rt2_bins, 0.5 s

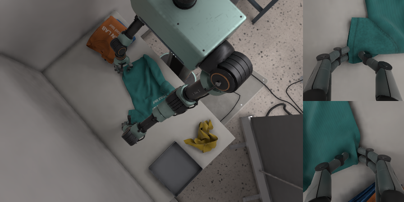R 263 -176 20, 19 22 -96, 81 -58 2, 23, tips 0 -20 145, 12 18 147, -12 21 147. L 453 102 19, -12 -25 -96, -80 60 -6, 23, tips 0 20 145, 12 -18 147, -12 -21 146. Base. Camera 362 179 1322, -7 -7 -99, -74 67 0

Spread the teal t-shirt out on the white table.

0 125 130 128 128 128 128 240 128 133 128 128 122 128 128 124 128 125 130 128 128 128 128 239 128 123 128 128 134 128 128 131 128 128 128 128
